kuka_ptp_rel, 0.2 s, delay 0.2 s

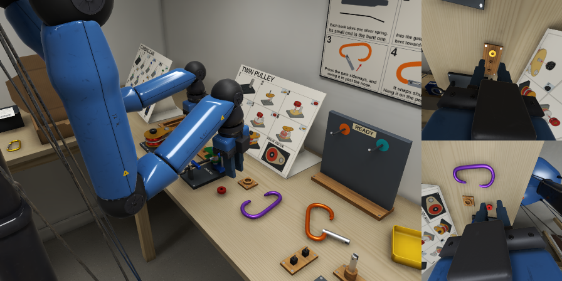R joints -4 -4 123 0 -112 84, 409 -194 147, 11 1 -99, -98 -17 -11, 23. L joints -9 18 84 0 -102 93, 540 144 88, 0 0 -100, 100 -10 0, 31. Torso joints 831. Base. Camera -83 -731 652, 53 69 -49, 78 -63 -4

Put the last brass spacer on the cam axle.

R: PTP_REL {A1 -0.08, A2 0.02, A3 0.00, A4 -0.03, A5 -0.02, A6 0.07}
L: PTP_REL {A1 0.08, A2 -0.05, A3 -0.91, A4 0.09, A5 0.89, A6 0.19}
